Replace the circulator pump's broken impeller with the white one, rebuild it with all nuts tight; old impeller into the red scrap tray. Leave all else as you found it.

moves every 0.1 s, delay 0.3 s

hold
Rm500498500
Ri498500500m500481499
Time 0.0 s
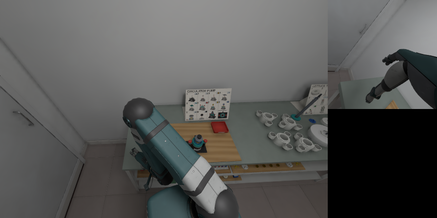C547 R463697333463588531439452563096t515488623i521606624m504606625e482581321

Ri496500500m500456485
Ri495500500m501444462
Rm502457456
Ri498500500m502481468
hold
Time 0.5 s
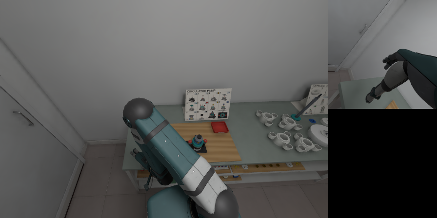C547 R463697333463588531439452563087t515488623i519605624m504574618e482581321

Rm501498493
Rt500501500i499499500m500500495
R502501505500502499500t500511501i499489501m500500496
R506502513499504499500t500514501
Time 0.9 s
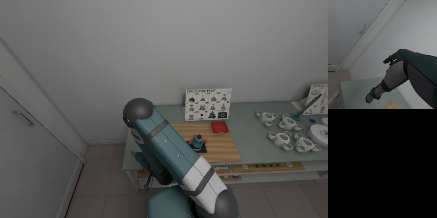C547 R463697333463588531439452563072t515488623i516605624m506544579e482581321

R512502524498507498500t500515501i500485501
R518502533496510496500t500513500i500487500
R523502539496512496500t500513500i500487500
R527502541496513496500t500507500i500494500
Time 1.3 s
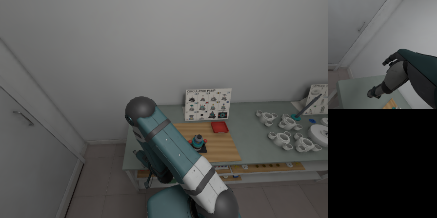C547 R465697337465588532440453565055t515499624i515595625m506544574e484580323

R531502540495513495500t500518499i501485499m500500498
R534500539495513496500t500503500i500496500m499500500
R537499537495513496500t500502500i500498500m500500501
R538498535495513496500m500500501
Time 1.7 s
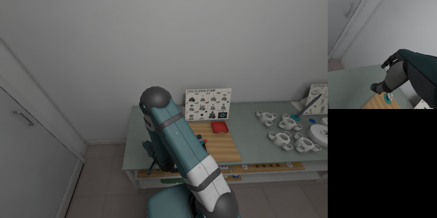C547 R475699353476592531450461578036t515512624i515581625m506544574e494575328

R540497533495512497500
R542496531495513497500
R544495528495512497500
R546494526495512497500
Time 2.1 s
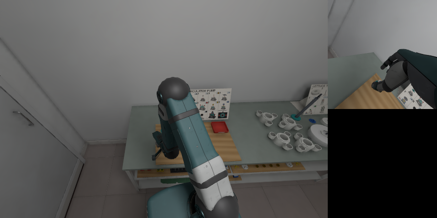C547 R490698367486595527464470588029t515516624i515577625m506544574e508569332

R547493523494512498500
R548493521494512498500
R549492518495512498500
R550491515495512499500
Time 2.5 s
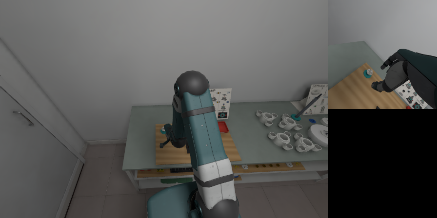C547 R508697379494598521480478595029t515516624i515577625m506544574e521564333

R551490512494512499500
R551490510494512499500
R551489507495511499500
R551489504495511499500
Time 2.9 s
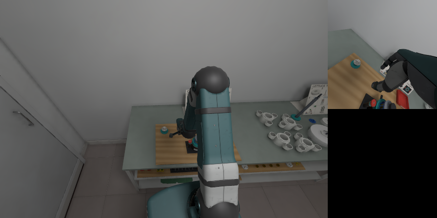C547 R528693386498599514497486599029t515516624i515577625m506544574e533560331

R549488501495511500500
R545489499495510500500
R538490498496508500500
R529493498497506500500
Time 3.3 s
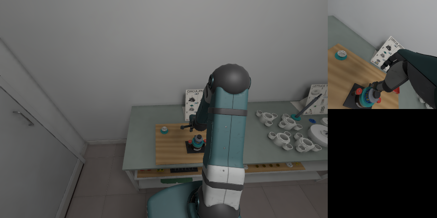C547 R549689388500600506513494599029t515516624i515577625m506544574e544555326

R518495498498504500500
hold
R503500499
hold
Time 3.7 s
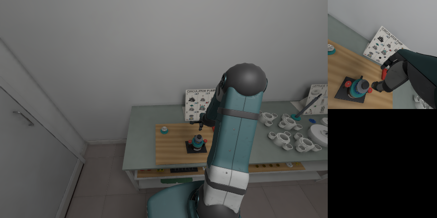C547 R562685387500600500524500597029t515516624i515577625m506544574e550553322

R501500500
hold
hold
hold
hold
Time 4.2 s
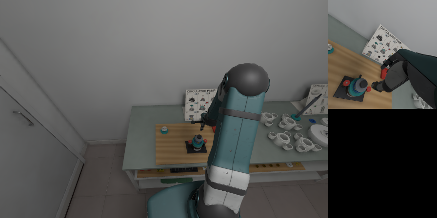C547 R563685387500600500525500597029t515516624i515577625m506544574e551552322

hold
R500505500e500505500
R500513500e500514500
R500521500e500521501
R500526500e501525503
R500525500e501524503
